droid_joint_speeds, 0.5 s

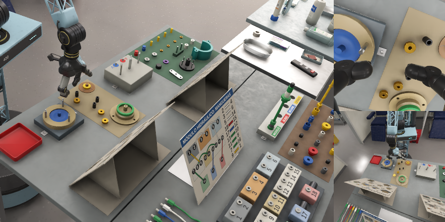R joints -5 15 -15 134 6 32 -106, 502 -67 116, 0 -1 -100, -3 100 -1, 47, tips 0 -36 158, 30 122 160, 0 33 160, -30 124 157. Torso joints 499. Base. Camera 1143 -1217 1239, -13 73 -67, 93 33 18

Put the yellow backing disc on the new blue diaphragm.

[-0.29, 0.11, 0.32, 0.05, -0.11, -0.18, -0.07, 0.69, 0.000, 0.000, 0.000, 0.000, 0.000, 0.000, 0.000, 0.000, 0.000, 0.000, 0.002, -0.002, 0.000, 0.000, 0.000, 0.000]
